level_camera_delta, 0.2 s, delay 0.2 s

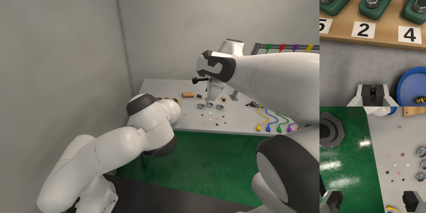R 270 388 578, -10 99 11, 26 -8 96, 80. L 45 707 724, -3 71 71, 100 0 4, 7. Camera 725, 0 64 77, 100 0 0

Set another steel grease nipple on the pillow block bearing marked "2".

R500500500 L500485500500500500498
